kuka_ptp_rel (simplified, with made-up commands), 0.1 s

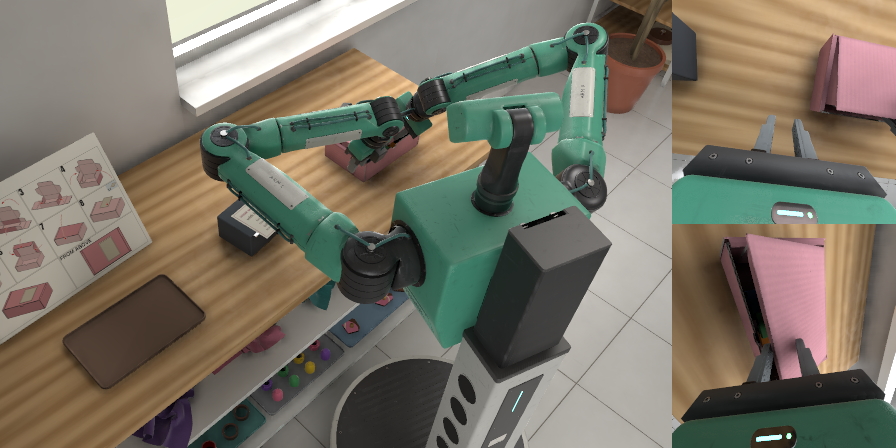R joints 114 38 -120 118 67 -54 -20, 601 -126 100, 51 17 -84, 79 29 54, 34. L joints 96 24 -88 122 78 -99 116, 483 50 133, 33 10 -94, 33 -94 1, 26. Torso joints 546. Base. Camera -606 701 1293, 59 -33 -74, -43 -90 5

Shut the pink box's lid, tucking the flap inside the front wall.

R: PTP_REL {A1 0.19, A2 -0.26, A3 0.06, A4 -0.41, A5 1.51, A6 -0.20, A7 -0.92}
R: GRIP(31.5)
